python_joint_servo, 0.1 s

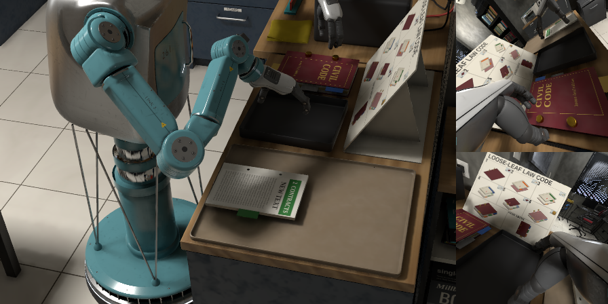R joints 56 25 -62 129 24 -96 84, 443 -20 104, 1 33 -94, 100 -4 0, 96, tips 15 -12 123, 21 106 124, 4 106 125. L joints 34 55 -13 103 81 -80 -31, 487 331 94, -2 1 -100, -61 79 2, 55, tips 15 -11 125, 24 -80 125, 6 -81 125. Torso joints 256. Base. Camera 806 -1446 1143, -27 73 -63, 95 30 -5
right.servo_j([0.976, 0.441, -1.075, 2.254, 0.418, -1.669, 1.466])
right.gripper.move(0.096)
right.move_thumb(0.015, -0.012, 0.123)
right.move_index(0.021, 0.106, 0.124)
right.move_middle(0.004, 0.106, 0.125)
left.servo_j([0.600, 0.966, -0.220, 1.797, 1.415, -1.401, -0.547])
left.gripper.move(0.055)
left.move_thumb(0.015, -0.011, 0.125)
left.move_index(0.024, -0.080, 0.125)
left.move_middle(0.006, -0.081, 0.125)
torso.move(0.256)
base.move(0.000, 0.000, 0.000)

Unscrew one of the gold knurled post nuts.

right.servo_j([0.976, 0.442, -1.074, 2.253, 0.420, -1.669, 1.465])
left.servo_j([0.706, 0.905, -0.285, 1.664, 1.449, -1.459, -0.724])
left.gripper.move(0.046)
left.move_thumb(0.015, -0.016, 0.125)
left.move_index(0.024, -0.075, 0.125)
left.move_middle(0.006, -0.076, 0.125)
